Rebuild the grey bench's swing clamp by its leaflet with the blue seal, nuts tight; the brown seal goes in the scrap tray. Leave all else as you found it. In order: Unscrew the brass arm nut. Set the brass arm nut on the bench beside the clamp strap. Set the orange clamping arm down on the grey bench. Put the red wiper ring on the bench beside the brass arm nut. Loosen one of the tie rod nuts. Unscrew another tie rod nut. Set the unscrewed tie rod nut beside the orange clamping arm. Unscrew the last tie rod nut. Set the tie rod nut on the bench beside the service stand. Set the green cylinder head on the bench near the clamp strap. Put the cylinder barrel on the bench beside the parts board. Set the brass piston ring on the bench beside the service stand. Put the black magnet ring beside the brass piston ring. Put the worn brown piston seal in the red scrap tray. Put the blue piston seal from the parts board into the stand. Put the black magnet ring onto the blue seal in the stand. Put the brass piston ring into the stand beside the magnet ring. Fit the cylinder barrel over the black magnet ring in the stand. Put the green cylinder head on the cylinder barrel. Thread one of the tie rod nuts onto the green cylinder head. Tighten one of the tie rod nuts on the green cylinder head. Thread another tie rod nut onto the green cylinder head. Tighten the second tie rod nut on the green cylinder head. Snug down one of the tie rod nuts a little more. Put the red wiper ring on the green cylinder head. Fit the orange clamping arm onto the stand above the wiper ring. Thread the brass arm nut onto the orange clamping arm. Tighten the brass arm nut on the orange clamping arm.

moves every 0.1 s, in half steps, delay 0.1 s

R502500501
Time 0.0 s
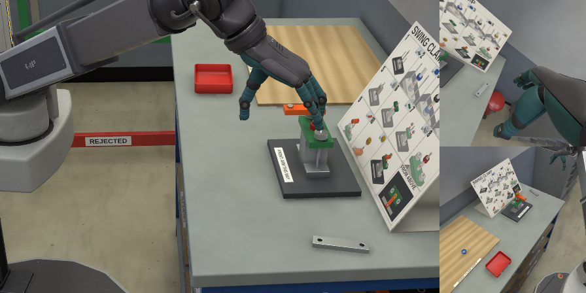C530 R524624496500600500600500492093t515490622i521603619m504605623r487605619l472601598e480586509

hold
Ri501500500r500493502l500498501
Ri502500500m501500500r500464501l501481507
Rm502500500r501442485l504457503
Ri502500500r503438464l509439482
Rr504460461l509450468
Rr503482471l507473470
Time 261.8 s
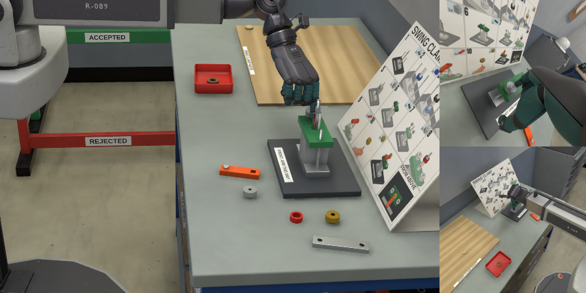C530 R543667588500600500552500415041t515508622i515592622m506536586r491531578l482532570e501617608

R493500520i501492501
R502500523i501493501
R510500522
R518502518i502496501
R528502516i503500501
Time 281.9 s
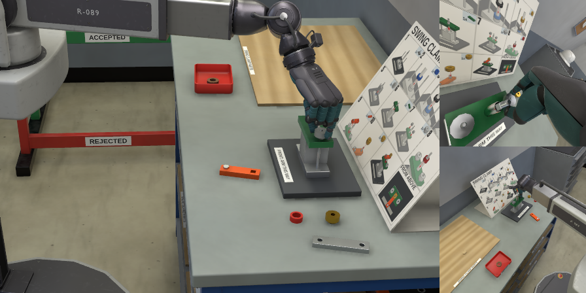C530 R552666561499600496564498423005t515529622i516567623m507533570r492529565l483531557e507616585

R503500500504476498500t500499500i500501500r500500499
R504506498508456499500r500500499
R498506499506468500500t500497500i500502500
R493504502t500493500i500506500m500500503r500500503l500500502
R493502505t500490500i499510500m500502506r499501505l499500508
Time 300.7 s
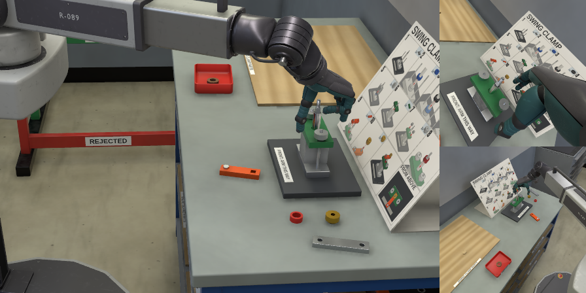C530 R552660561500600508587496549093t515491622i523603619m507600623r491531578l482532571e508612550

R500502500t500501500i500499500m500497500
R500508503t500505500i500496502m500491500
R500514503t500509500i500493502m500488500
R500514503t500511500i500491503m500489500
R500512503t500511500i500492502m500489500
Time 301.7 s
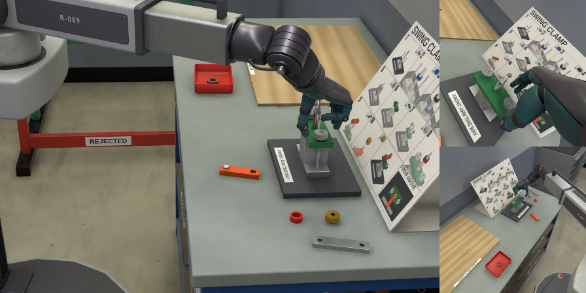C530 R552665562500600508587496549056t515511622i524587623m506578623r491531578l482532571e507616551

R500518500t500505500i500490500
R501512498t500506500i500496500
Rt500499500i500498500m500498500r500500499
Rt501516496i499490499m500490498r501499497l501500498
Rt500498500i500499500m500500501r500500499l501500500
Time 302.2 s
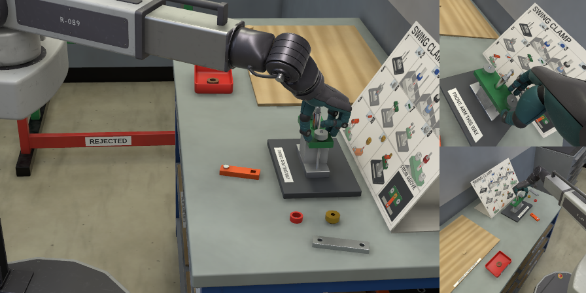C530 R552668562500600508587496549041t515518622i524575623m506574623r491531578l482532571e507618551

Rt500499500i500499500m500501500
Ri501499500m500500501r500500501
Ri500494500m500495500
Ri500490500m500492500
Ri500496500m500495500
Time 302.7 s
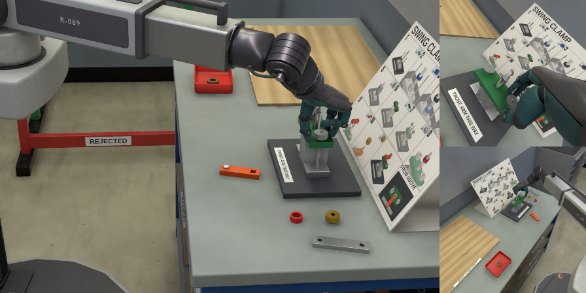C530 R552668562500600508587496549036t515519622i524569623m506570623r491531578l482532570e507618551

Ri500496500m500495500
Rt500509499i499497499m500497499r500500499
Rt502522495i499491498m499491496r500499496l501500497
Rt503533488i498485495m499485493l501499496
Rt503525491i498488496m499487494r500499496l502499496
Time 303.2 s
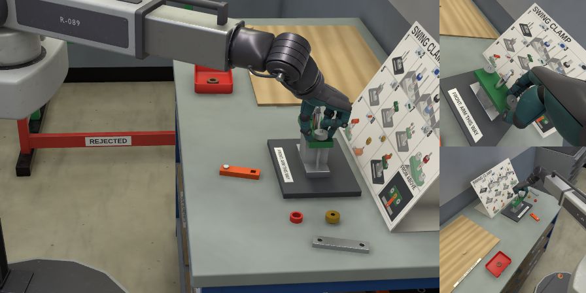C530 R552668562500600508587496549025t515524621i523562622m506565623r492531578l482532570e507618551

Rt502523491i498486496m500485494r500499496l502499496
R503498497t501520493i498488497m500486495r500499496l502500496
R502498494499506502500r500499496l501499496
R502498494499536502500t501522491i498487496m499486494r500499496l501499496
R501500496498570499500t502526489i497485495m498483492r500499496l500500497
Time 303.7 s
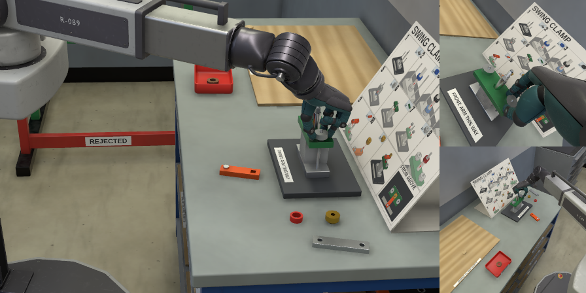C530 R552668562499600508588497548019t516528621i524561622m507564623r492529572l484531563e507618551

R500500494498588499500t502529487i497484494m498482491r500499496
R498498496498592499500t503530486i497483494r500499496l500501498
R498498496498592499500i497482494m500481491r500499496l500501498
R498500496498592499500r500500496
R497498497498590499500
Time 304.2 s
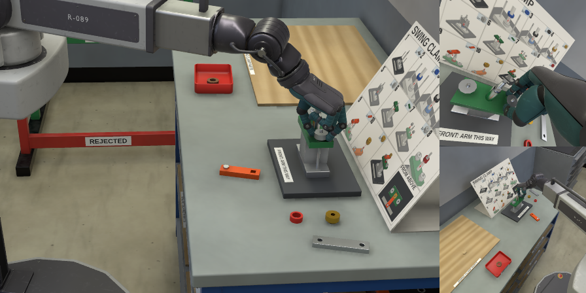C530 R552668562504600506596497472018t517529620i525560622m506564623r492528567l483531558e499618569

R497498497498588499500
R497498497497558500500t503528488i497483495r500501498l501500500
R497498497497522500500t503526489i497485495m495481491
Rt504523491i497487496m495483492r500501498
Rt504518494i497491498m496486494
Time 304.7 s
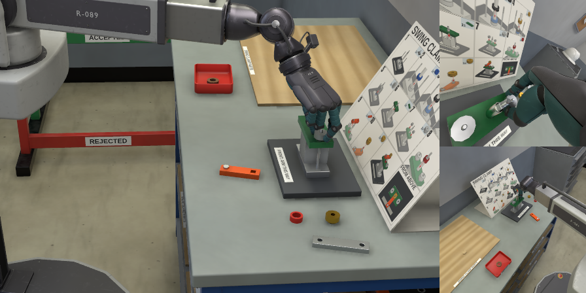C530 R553668562508600502563496423018t514529621i525559622m508564623r492529565l483531557e503618583

Rt503512496i498494498m499490496
Rt501505499i500498500m500496499r500500499
Rt499500500i501500500m501500500r500500501
Rm501501500r500500501
R497500497500496500500t499500500i499500500r499500500
R500500497502464501500t500500499i499500500m500501499r500500499
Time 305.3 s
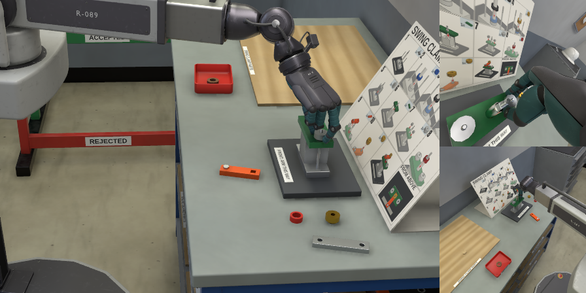C530 R552668561508600501564496423022t514527621i526561623m508566624r493529565l484531557e503618583

R500500497500428503500t500498499i499502500m500502499
R500500497500412500500t500494499i499506500m499506499r500500503l500500502
R501500496501410498500t500491501i500513500m499507500r499501507l500499505
R501498496501410498500t500494501i499513499m499505500r499501506l499500509
R501498498503410500500t501499501i499506499m499502500l499500505
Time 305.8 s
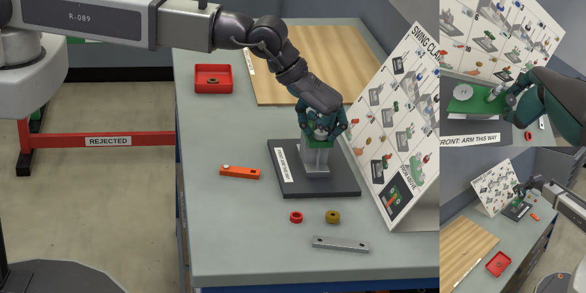C530 R552668561504600505597497474033t514522621i525568624m507571623r492529568l483531559e498618569

R503500500503408500500t501503501i499500500r500501503l500500503
R504500498503412500500i500497500r500501503l500502504
R504498498503444500500i500498500
R503498500503478500500t500501500r499501503l500502504
Rr499501503
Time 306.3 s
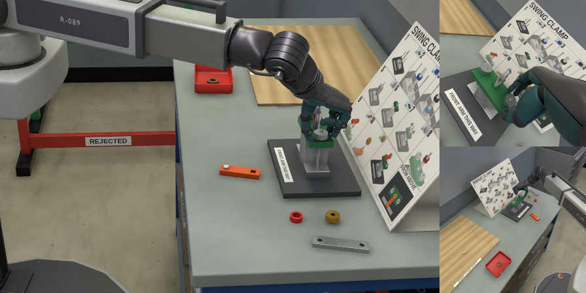C530 R552667561500600507587497549036t515522622i524573623m506573623r492531575l482532567e507618550

Rl500500502
R501500498t500501500m500499500r500500501l500500503
Rt500505500i500497500m500495500
Rt500508500i500493500m500492500
Ri500490500m500490500
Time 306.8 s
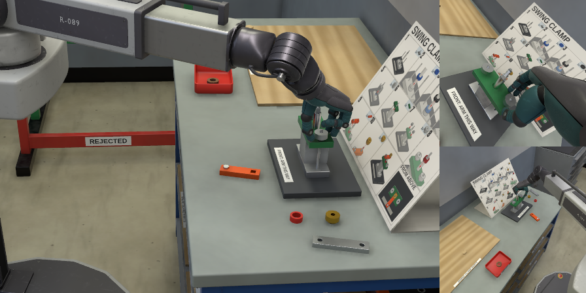C530 R552667561499600508587497549032t515525622i524572623m506571623r491532579l482532570e507618550

Ri500494500m500495500
Rt500499500i500496500m500496500
Rt500506498m500497499
Rt502521492i498491498m499490496r500499496l501500498
Rt504534484i497485495m499484492l501499496
Rt504536482i497482494m499482491r500499496l502499496
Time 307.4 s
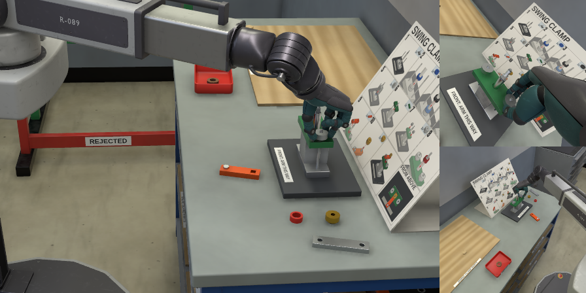C530 R552667561499600508587497549020t516529622i523564623m506564623r491531577l482532568e507618550

Ri498482494m499482492r500499496l502499496
R502500501r500499496l502500496
R502500501500504500500r500499496l501499496
R502502501500536500500r500499496l501499496
R502502501500570500500t503532485i497483495m501485493r500499496l500499496
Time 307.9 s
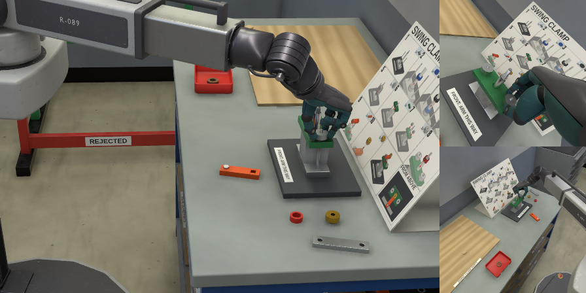C530 R552668561500600508592497539017t515530621i525563623m504562622r492529572l484530562e505618552

R502500501498586499500t504529487i497485496m501487494r500499496
R502502501498592499500t506526489i497488496m501487494r500499496
R501502498498592499500t509522491i497490497m500489495r500499496l500501499
R501500498498592499500t510519494i497492498m500490496r500500496l500501499
R501500498498594499500t511517494i497493498m499489495r500500496l500501499
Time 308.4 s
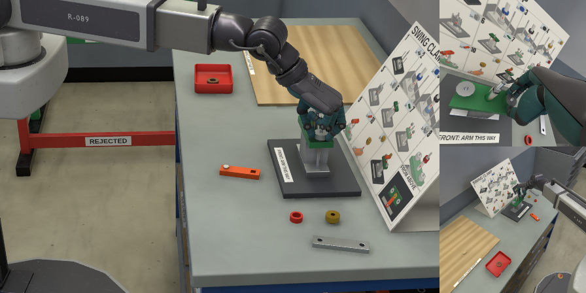C530 R552668562506600505590497457018t509531621i525562622m506565623r492528567l483531558e499618573

R501500498498588499500t512518494i497492498m499488495
R501500498497558500500t513519493i497491497r500500497
R503500500497522500500t514525490i497487496m499486494
Rt515532485i496482494m500484493r500501498
R503500500500502500500t515534483i496481494
